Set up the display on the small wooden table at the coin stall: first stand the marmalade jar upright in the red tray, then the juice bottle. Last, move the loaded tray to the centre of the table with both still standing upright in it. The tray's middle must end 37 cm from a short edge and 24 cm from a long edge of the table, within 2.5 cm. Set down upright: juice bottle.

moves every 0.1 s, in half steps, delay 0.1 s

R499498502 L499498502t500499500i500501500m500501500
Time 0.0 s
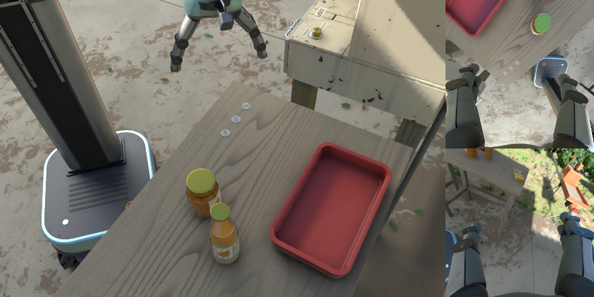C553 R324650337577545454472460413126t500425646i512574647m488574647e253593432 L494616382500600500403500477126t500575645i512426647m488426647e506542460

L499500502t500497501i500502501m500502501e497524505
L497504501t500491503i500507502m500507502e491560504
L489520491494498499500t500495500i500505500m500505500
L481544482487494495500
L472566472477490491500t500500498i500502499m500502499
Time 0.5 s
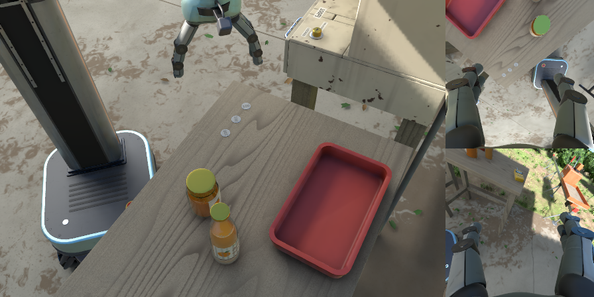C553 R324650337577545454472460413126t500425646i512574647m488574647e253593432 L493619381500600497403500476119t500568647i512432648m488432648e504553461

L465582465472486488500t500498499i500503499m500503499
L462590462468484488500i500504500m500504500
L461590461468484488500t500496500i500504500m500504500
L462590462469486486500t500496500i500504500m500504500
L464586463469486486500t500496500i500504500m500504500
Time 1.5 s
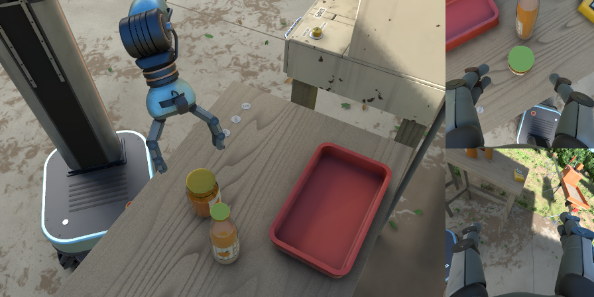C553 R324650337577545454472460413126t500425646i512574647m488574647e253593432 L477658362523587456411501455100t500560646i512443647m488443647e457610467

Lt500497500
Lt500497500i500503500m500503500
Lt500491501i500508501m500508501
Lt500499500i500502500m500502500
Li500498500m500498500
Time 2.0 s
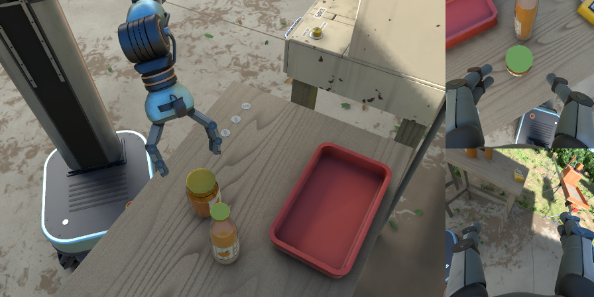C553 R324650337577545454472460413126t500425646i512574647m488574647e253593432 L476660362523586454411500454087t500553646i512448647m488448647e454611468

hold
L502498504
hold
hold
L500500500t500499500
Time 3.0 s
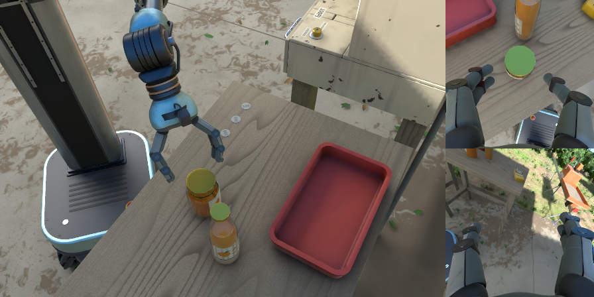C553 R324650337577545454472460413126t500425646i512574647m488574647e253593432 L478665359523586454411500454084t500550646i512449647m488449647e453612466

L513550478i500504500m500504500
L511540481t500498500i500504500m500504500
L510532487t500497500i500504500m500504500
L507522492i500504500m500504500
L503512495t500497500i500504500m500504500
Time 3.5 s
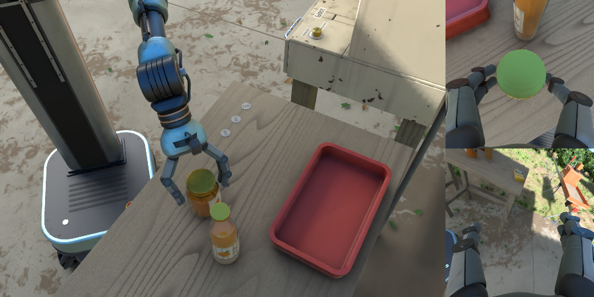C553 R324650337577545454472460413126t500425646i512574647m488574647e253593432 L481677354523586454411500454077t500548645i512454647m488454647e450614458

L501504498t500497500i500505500m500505500
Lt500497500i500505500m500505500
Lt500497500i500505500m500505500
L501498503t500495500i500505500m500505500
Lt500495500i500505500m500505500
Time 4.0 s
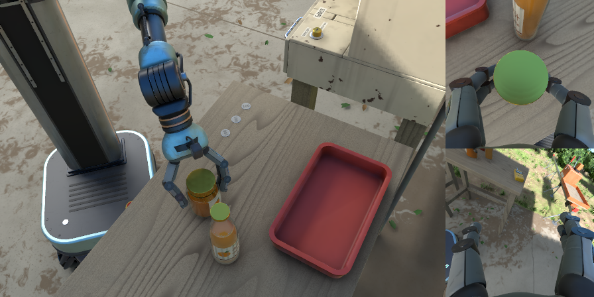C553 R324650337577545454472460413126t500425646i512574647m488574647e253593432 L481678353523586454411500454066t500544645i512461647m488460647e449615456

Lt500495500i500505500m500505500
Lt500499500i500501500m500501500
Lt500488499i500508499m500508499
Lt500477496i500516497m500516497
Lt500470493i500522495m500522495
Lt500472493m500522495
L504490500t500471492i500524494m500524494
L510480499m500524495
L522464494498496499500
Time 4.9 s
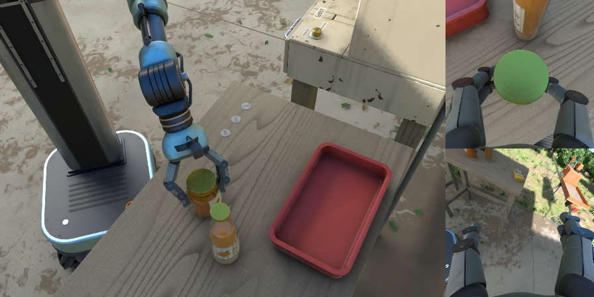C553 R324650337577545454472460413126t500425646i512574647m488574647e253593432 L482678353523586455411500454059t500540645i512464647m488463647e450614456

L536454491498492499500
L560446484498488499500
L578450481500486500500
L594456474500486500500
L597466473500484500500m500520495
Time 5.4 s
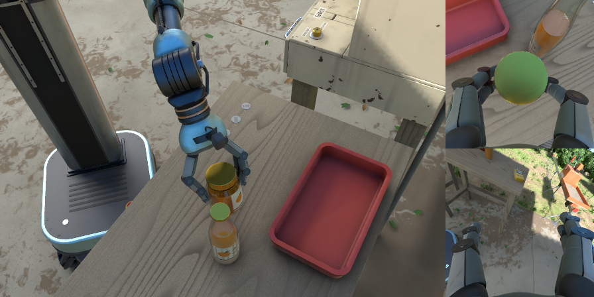C553 R324650337577545454472460413126t500425646i512574647m488574647e253593432 L495667350527586456415500447057t500539645i512464647m488466647e460611453

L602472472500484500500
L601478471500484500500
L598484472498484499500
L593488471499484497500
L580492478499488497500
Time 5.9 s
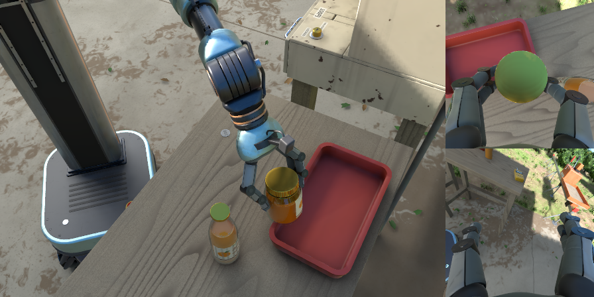C553 R324650337577545454472460413126t500425646i512574647m488574647e253593432 L522662342533586461424499436057t500539645i512464647m488466646e472604438

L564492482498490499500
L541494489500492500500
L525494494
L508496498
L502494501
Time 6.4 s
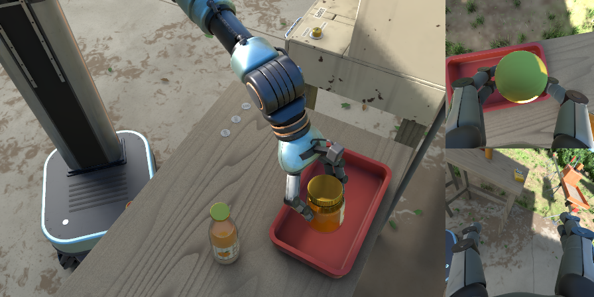C553 R324650337577545454472460413126t500425646i512574647m488574647e253593432 L537662337536586464429500429057t500539645i512464647m488466646e475598425

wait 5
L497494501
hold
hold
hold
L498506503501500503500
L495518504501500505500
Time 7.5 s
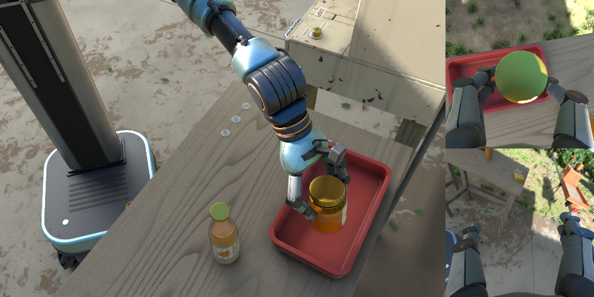C553 R324650337577545454472460413126t500425646i512574647m488574647e253593432 L537661337536586464429500429057t500539645i512464647m488466646e475598425

L494530503504500509500
L494538503506500510500
L494538503505500508500
L492534505502500504500
L494524506
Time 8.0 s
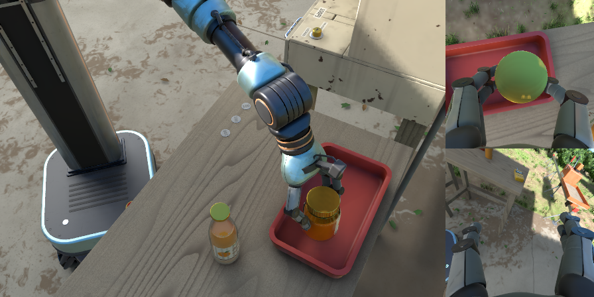C553 R324650337577545454472460413126t500425646i512574647m488574647e253593432 L536671337529590467429497429057t500539645i512464647m488466646e474596419

L495518504
L495512504
L496506502
hold
hold
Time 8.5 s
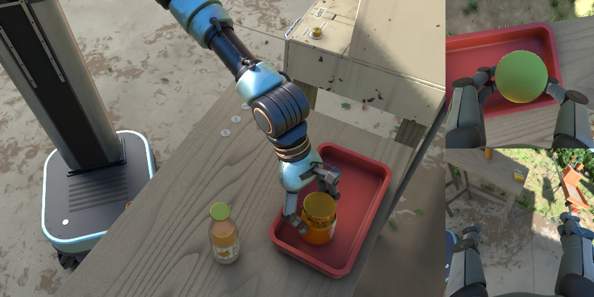C553 R324650337577545454472460413126t500425646i512574647m488574647e253593432 L535676337529590467429497429057t500539645i512464647m488466646e473595416

hold
L499500502t500485498i500513498m500509499
Lt500501500i500501500m500501500
L498498503t500502500i500499500m500499500
Lt500502500i500497500m500497500
Lt500502500i500496500m500496500
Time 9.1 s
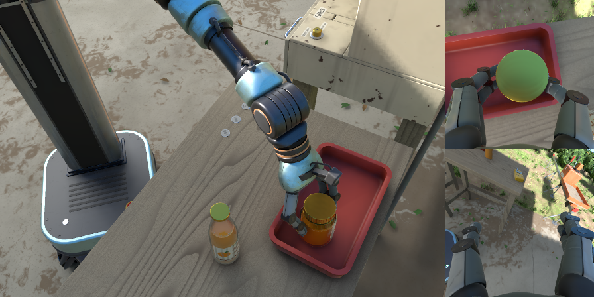C553 R324650337577545454472460413126t500425646i512574647m488574647e253593432 L535676337529590467429497429060t500542645i512463647m488466647e473595415

Lt500506500i500492500m500489500
Lt500513500i500488500m500485500
Lt500509500
Lt500504500
hold
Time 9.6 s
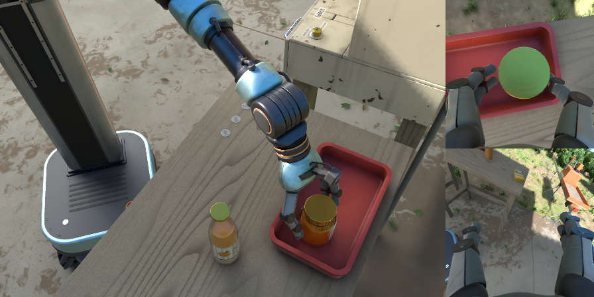C553 R324650337577545454472460413126t500425646i512574647m488574647e253593432 L535676337529590467429497429084t500552645i512451647m488452647e473595416

hold
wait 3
L497496505
L490492508
L481486517
L468478523t500497500i500503500m500503500
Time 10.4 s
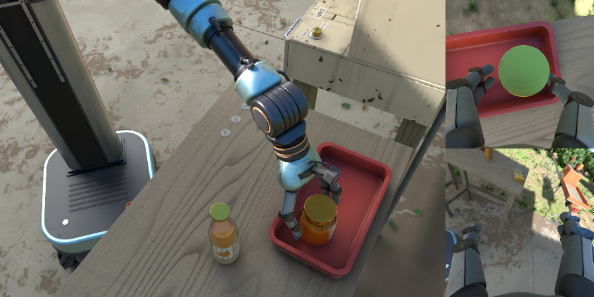C553 R324650337577545454472460413126t500425646i512574647m488574647e253593432 L535676338529590467429497429086t500552645i512449647m488449647e473596418

L450468526t500493500i500502500
L433458528500504500500t500497500i500502500
L421452523498514499500t500497500
L415448515497524498500t500495500i500504500m500504500
L410446503498528496500t500492500i500506500m500506500
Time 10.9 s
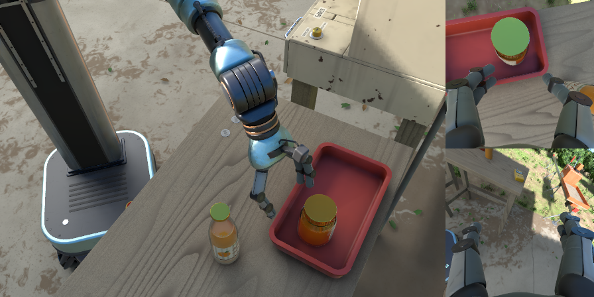C553 R324650337577545454472460413126t500425646i512574647m488574647e253593432 L520667344529589466426498432079t500548645i512451647m488452647e471604436

L410448496498530496500t500503500i500501500m500499500
L411454485498530496500i500498500m500498500
L418460477498528496500t500506500
L433468472497522498500
L446476473497518498500m500499500
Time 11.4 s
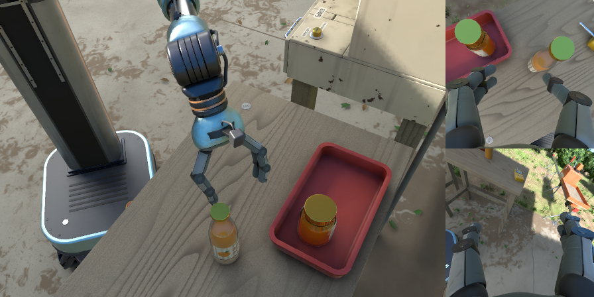C553 R324650337577545454472460413126t500425646i512574647m488574647e253593432 L497654342522588457411500454078t500548646i512453647m488453647e466608444

L465486477498514499500
L479492485498508499500
L492496493
L497498501
hold
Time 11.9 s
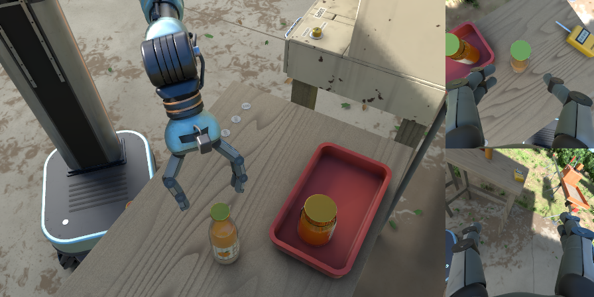C553 R324650337577545454472460413126t500425646i512574647m488574647e253593432 L488651336519586453407500463079t500549646i512452647m488452647e460610441

hold
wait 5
L504508498t500498500i500501500m500501500
L505518491t500493500i500505500m500506500
L508536482t500495500m500505500
L511548474i500505500m500505500
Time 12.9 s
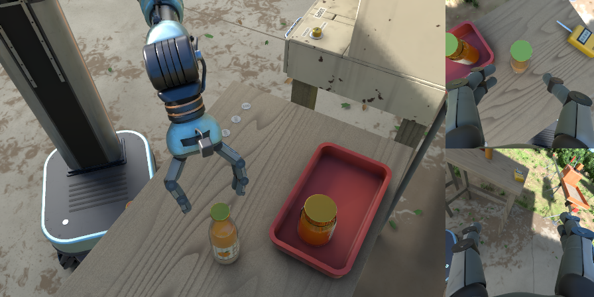C553 R324650337577545454472460413126t500425646i512574647m488574647e253593432 L489653335519587453407500463076t500547646i512453647m488454647e460611440

L510552471t500496500i500505500m500505500
L511550474t500499500i500501500m500501500
L509542480t500491499i500506499m500506499
L508530486t500497500i500503500m500503500
L503520490t500495500i500505500m500505500
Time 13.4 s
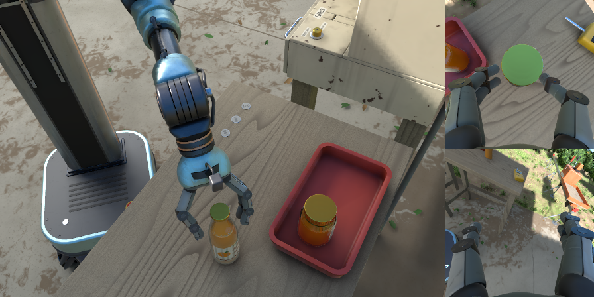C553 R324650337577545454472460413126t500425646i512574647m488574647e253593432 L491665329519587454407500463066t500542646i512459647m488459647e456611431

L501512494t500495500i500505500m500505500
L501504498i500505500m500505500
Lt500495500i500505500m500505500
L502498501t500501500i500505500m500505500
Lt500501500i500505500m500505500
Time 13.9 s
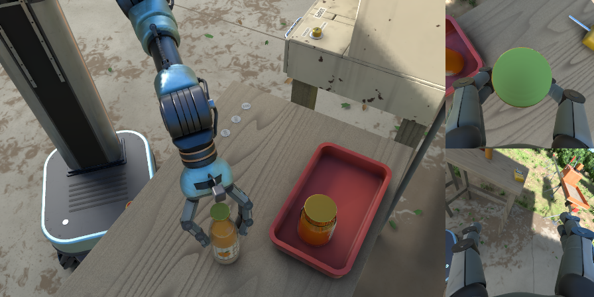C553 R324650337577545454472460413126t500425646i512574647m488574647e253593432 L492670326519587453407500463050t500534645i512466647m488467646e455610429

Li500505500m500499500
Li500505500
Li500501500m500501500
Lt500489498i500507498m500509499
Lt500478495i500515496m500517497
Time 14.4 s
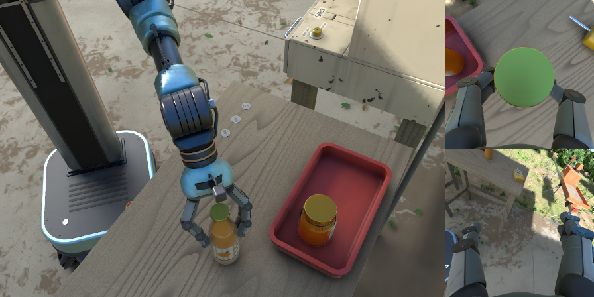C553 R324650337577545454472460413126t500425646i512574647m488574647e253593432 L492670326519586453407500463049t500535645i512471647m488467646e455610429

Lt500472491i500521493m500521494
L501498503
L503492506t500472491i500522493m500522494
L505482512t500473491
L513466521500496500500
